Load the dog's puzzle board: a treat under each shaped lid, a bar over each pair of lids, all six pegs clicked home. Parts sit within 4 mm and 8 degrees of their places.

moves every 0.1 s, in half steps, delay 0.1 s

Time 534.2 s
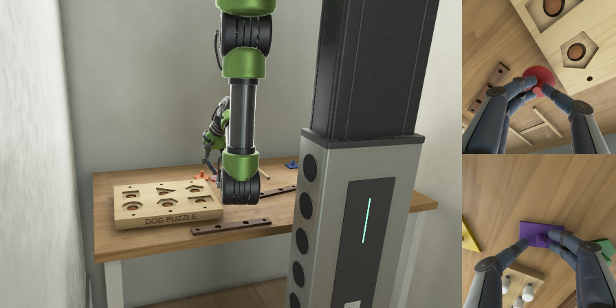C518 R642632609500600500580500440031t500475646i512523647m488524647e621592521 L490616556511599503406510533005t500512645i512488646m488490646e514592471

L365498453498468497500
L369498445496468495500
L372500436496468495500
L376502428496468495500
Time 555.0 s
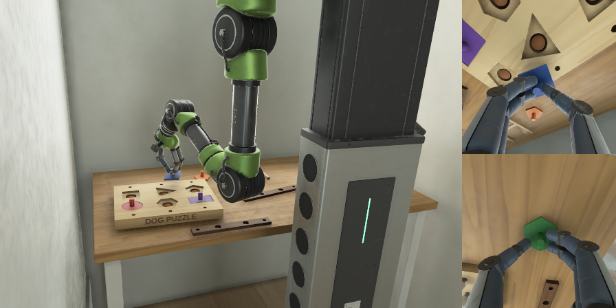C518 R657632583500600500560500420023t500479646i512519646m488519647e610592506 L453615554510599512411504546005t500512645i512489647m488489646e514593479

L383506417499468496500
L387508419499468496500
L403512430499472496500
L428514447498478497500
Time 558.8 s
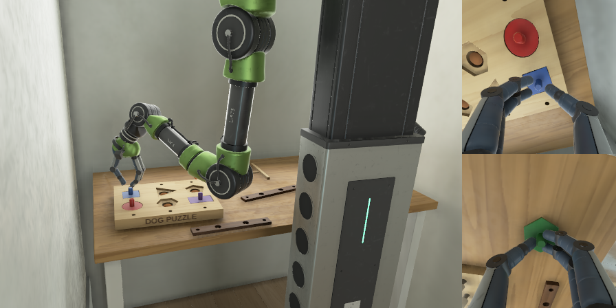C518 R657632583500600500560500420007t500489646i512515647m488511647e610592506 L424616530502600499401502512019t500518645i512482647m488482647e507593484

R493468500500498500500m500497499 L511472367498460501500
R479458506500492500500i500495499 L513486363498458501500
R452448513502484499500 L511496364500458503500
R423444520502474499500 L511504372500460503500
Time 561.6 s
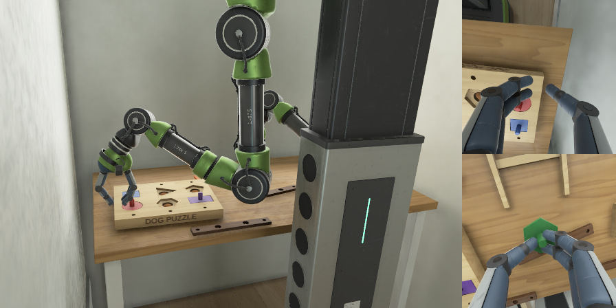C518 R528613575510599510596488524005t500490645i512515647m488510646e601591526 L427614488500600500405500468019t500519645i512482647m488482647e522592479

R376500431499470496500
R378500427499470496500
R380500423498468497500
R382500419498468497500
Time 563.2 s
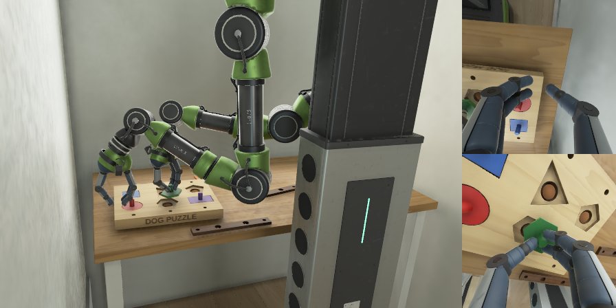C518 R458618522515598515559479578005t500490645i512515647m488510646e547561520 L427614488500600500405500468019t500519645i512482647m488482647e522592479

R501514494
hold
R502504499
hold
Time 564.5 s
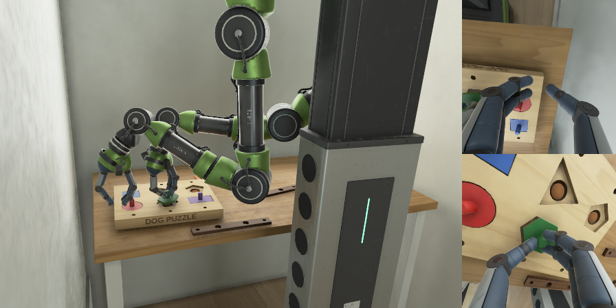C518 R456622520514597521561475575005t500490645i512515647m488510646e546560517 L427614488500600500405500468019t500519645i512482647m488482647e522592479

R498506494493500508500
R503508500487500512500
R509512506482500516500
R510512507480500517500
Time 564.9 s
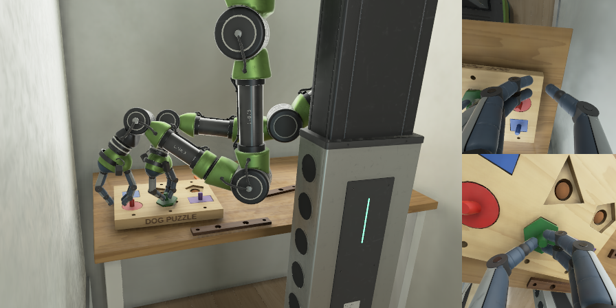C518 R455623519511598518562479576005t500491645i512515647m488510646e547561517 L427614488500600500405500468019t500519645i512482647m488482647e522592479

R509510506484500515500
hold
hold
hold
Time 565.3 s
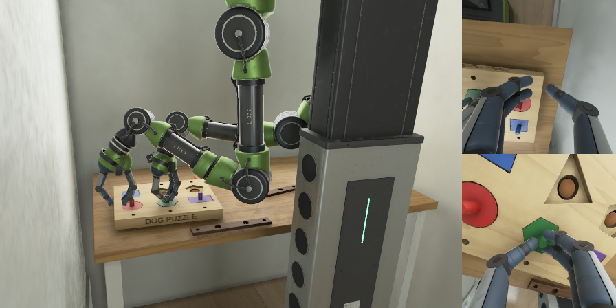C518 R456625519503600509563491577005t500491645i512515647m488510646e552567520 L427614489500600500405500468019t500519645i512482647m488482647e522592479

hold
Rt500504498i500495498m500497499 Lt500502500i500498500m500498500
R503498500t500501500i500499500m500499500
R503494500t500499500i500501500m500501500 Li500499500
R503488500t500498500i500502500m500503500
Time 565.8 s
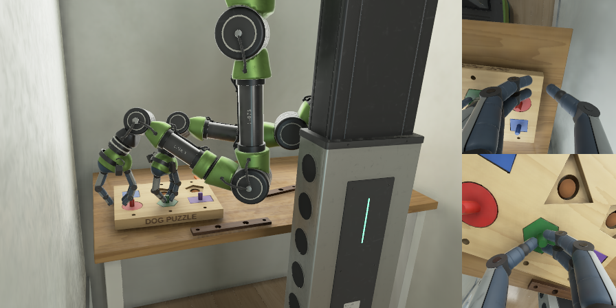C518 R456625520502600508563492577006t500490645i512515647m488510646e553567520 L427614488500600500405500468022t500521645i512481647m488481647e522592479

R504480499t500497500i500504500m500504500 L504500502
R510468503500502500500t500495500i500504500m500505500 L511500514500502500500
R521460512500506500500t500492500i500506499m500507500 L516498528
R546458531500516503500t500493500i500502499 L524498545500506500500
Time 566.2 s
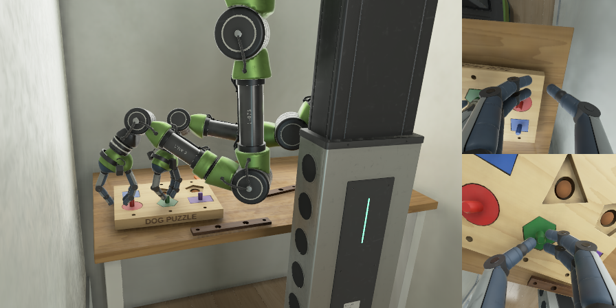C518 R457622520502600508564492577014t500486645i512519647m488514646e553567520 L428614490500600500405500469023t500521645i512481647m488481647e522592478

R573462550500528503500t500495500i500500499 L530498560500508500500
R598474567500536503500 L541498582500512500500
R610482577500542503500 L551498602500512500500
R617490580500542503500i500499500 L558500614500514500500
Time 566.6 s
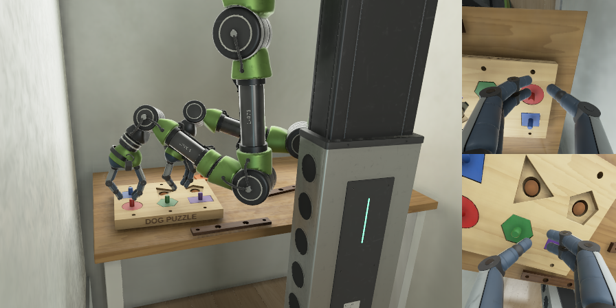C518 R468617528501600508574494566023t500480645i512520646m488519646e562575522 L433614500500600499404500473023t500521645i512481647m488481647e524592476

R618494581500544503500 L561500622500516500500
R618496581500544503500 L562502623502516499500
R617498583500544503500 L562502626503516500500
R618500581501544502500 L562502626503516500500
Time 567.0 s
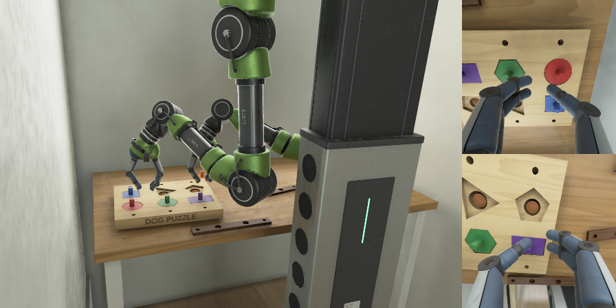C518 R487616542501600506589496546023t500480645i512520646m488519646e579584524 L442614520499600499402499481023t500521645i512481647m488480647e522592473

R618500581500544500500 L563502628502516499500
R620500583500544500500 L563504628502518499500
R618498581498544501500 L563504628502518499500
R618498581500544503500 L563506628502518499500
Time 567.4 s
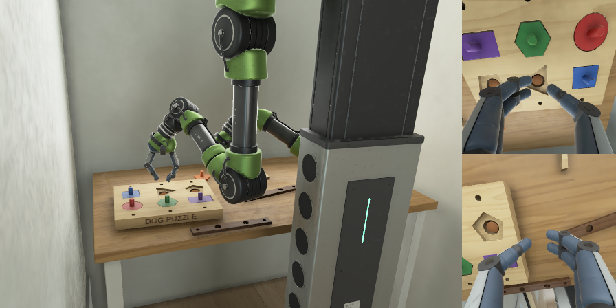C518 R508616557501600505598498520023t500480645i512520646m488519646e598590523 L453615543499600499400499492023t500521645i512481647m488480647e514593478

R618498581500544503500 L563506628502516499500
R618500581501544502500 L562508626502516499500
R617500583500544500500 L562508626502516499500
R617500583500544500500 L562510626502516499500
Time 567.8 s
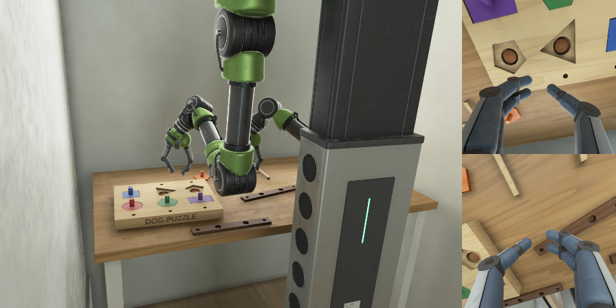C518 R525616569501600505600500498023t500480645i512520646m488519646e607592521 L462617562499600499400499500023t500521645i512481647m488480647e510593486

R617500583500544500500 L562514626502516499500
R618500581501544502500 L561518624502516499500
R618502581501546502500 L560526620502516499500
R618502581500546500500 L555534611502516499500
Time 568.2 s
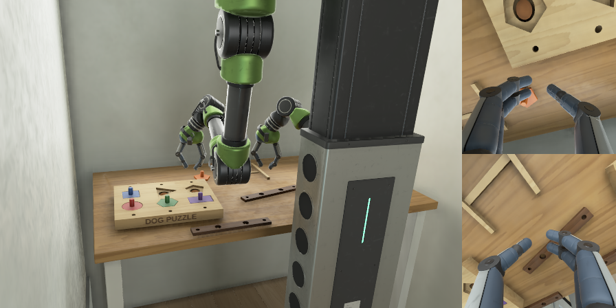C518 R544616582501600504596500474023t500480645i512520646m488519646e614593517 L471619582499600499400500509023t500521645i512481647m488480647e507591499

R617502583500544500500 L548544594502512499500
R617502583500544500500 L531550562503508500500
R617504583500544500500 L517550532
R617506583500544500500 L506540508
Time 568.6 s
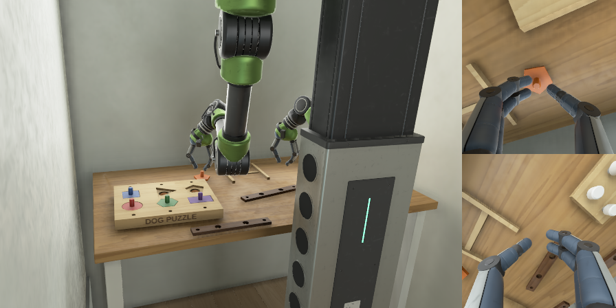C518 R563616596500600503587501450023t500480645i512520646m488519646e616593515 L479627597499600499401500516023t500521645i512481647m488480647e508588510

R617506583500544500500 L503528500
R617506583500544500500 L500516497
R617508583500544500500 L499510498
R617510583499544498500
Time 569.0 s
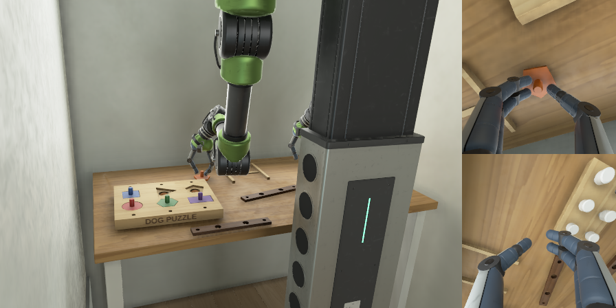C518 R582617609500600502572501430023t500480645i512520646m488519646e616593518 L479631598499600500401499516023t500521645i512481647m488480647e508588510

R616512585499544498500
R617516583499544498500
R614522582500542500500
R606530575500540500500
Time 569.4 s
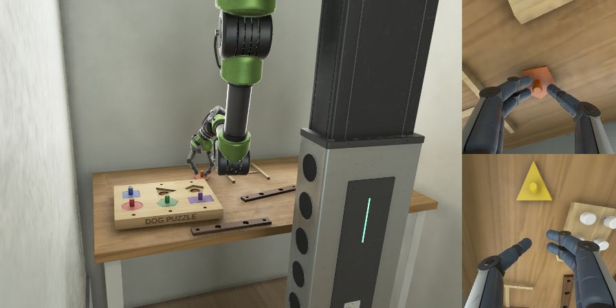C518 R601620623500600500552500415023t500480645i512520646m488519646e616592525 L479632598499600500401499516023t500521645i512481647m488480647e508588510

R591540564500534500500
R562546543500524497500
R534548525
R513540508502506499500
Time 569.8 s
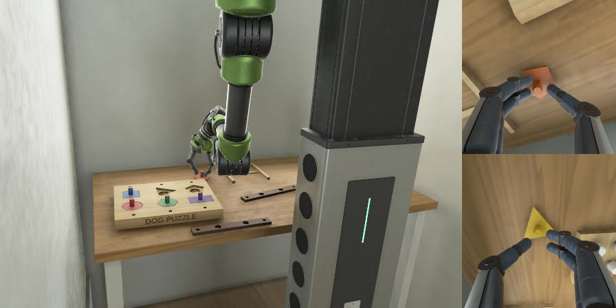C518 R615626633500600499536500407023t500480645i512520646m488519646e618591532 L479632598499600500401499516023t500521645i512481647m488480647e508588510

R503528500502502499500
R500518497
R499510498
hold
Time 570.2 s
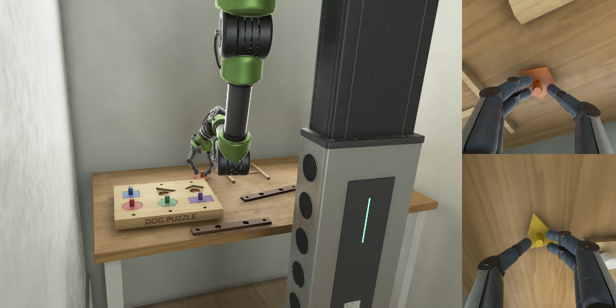C518 R616631633500600500535500406023t500480645i512520646m488519646e618591532 L479632598499600500401499516023t500521645i512481647m488480647e508588510

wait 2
Lt500499500i500501500m500501500
L500500497t500495500i500505500m500505500
L502500499
Lt500495500i500506500m500505500
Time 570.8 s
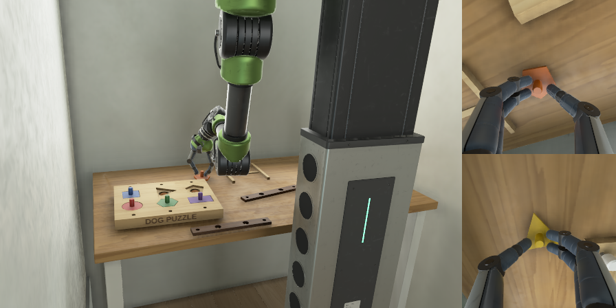C518 R616632633500600500535500406023t500480645i512520646m488519646e618591532 L479632598499600500401499516021t500520645i512482647m488481647e508588510

Lt500495500i500506500m500506500
Lt500495500i500506500m500506500
L499500498t500495500i500506500m500506500
Lt500499499i500501499m500501499
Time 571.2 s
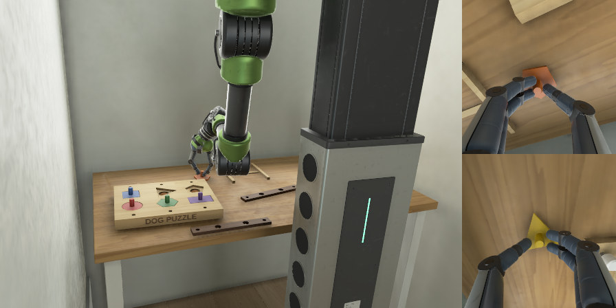C518 R616632633500600500535500406023t500480645i512520646m488519646e618591532 L479632598499600500401499516009t500514646i512488647m488488647e508588510

Lt500497498i500503498m500503498
L499496498t500494497i500505497m500505497
L500486497
L501472494
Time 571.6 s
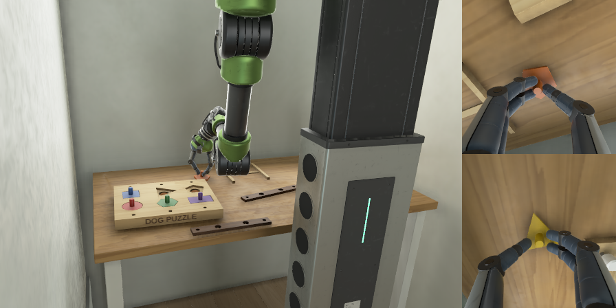C518 R616632633500600500535500406023t500480645i512520646m488519646e618591532 L479632598499600500401499516007t500513645i512489646m488489646e508588510

L500458490
L498444471503498500500
L497432442506494501500
L494434409508490501500
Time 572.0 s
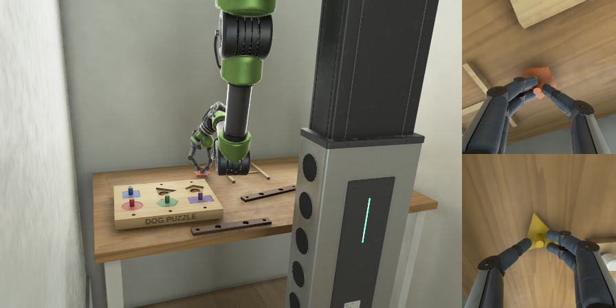C518 R616632633500600500535500406023t500480645i512520646m488519646e618591532 L479626597499600501401499516006t500513645i512489646m488489646e508588509

R500498497 L493444380510488500500
L491462364513486500500
L491476354514486499500
L491490354514484499500
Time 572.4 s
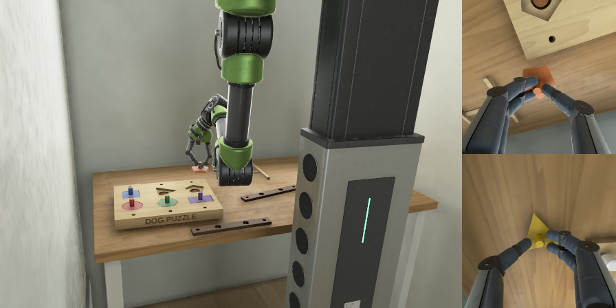C518 R616632633500600500535500406023t500480645i512520646m488519646e618591532 L478617580499600507400498510006t500512645i512489646m488489646e510592495

L492500356513484500500
L493510378510486500500
L495518406507490500500
L497522442504494499500
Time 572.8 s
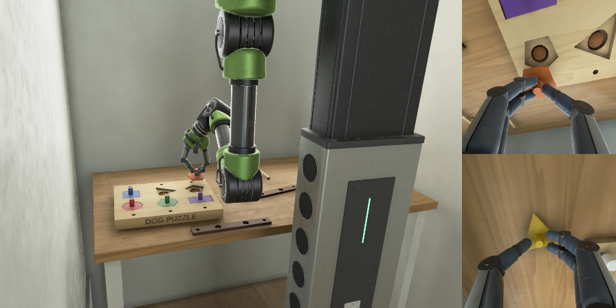C518 R616632633500600500535500406023t500480645i512520646m488519646e618591532 L476616558498599514400498501006t500512645i512489646m488489646e514592471

L498522471
L499518488
L499514496
L500508497
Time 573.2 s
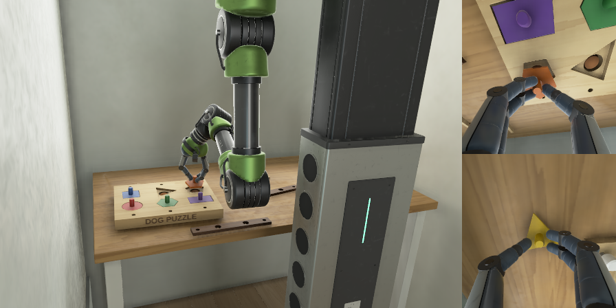C518 R616632633500600500535500406023t500480645i512520646m488519646e618591532 L476620551498599516400498498006t500512645i512489646m488489646e517591462

hold
hold
hold
hold
L500500497501494502500
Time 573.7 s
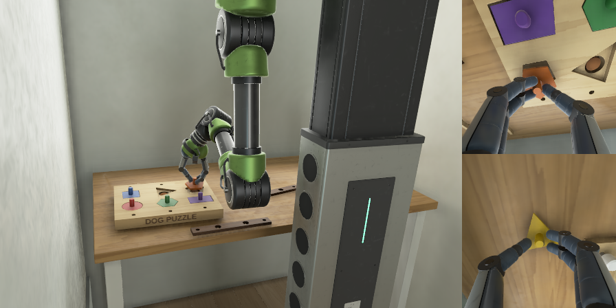C518 R616632633500600500535500406023t500480645i512520646m488519646e618591532 L476621550498599516400498498006t500512645i512489646m488489646e517591462

L501500494502490503500
L501506492502490503500
L503510490
L503510488499498498500
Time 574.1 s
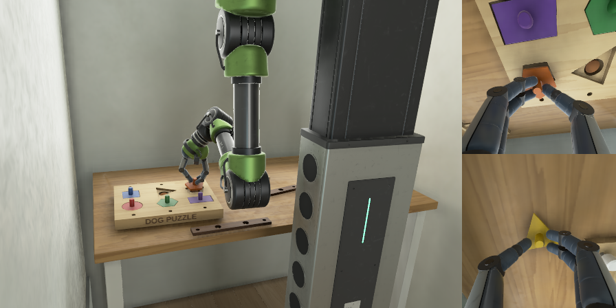C518 R616632633500600500535500406023t500480645i512520646m488519646e618591532 L476622550496598517400497494006t500512645i512489646m488489646e517591461

L504508489496500498500
L500508497486500495500
L498512504480500493500
L496514508474500492500
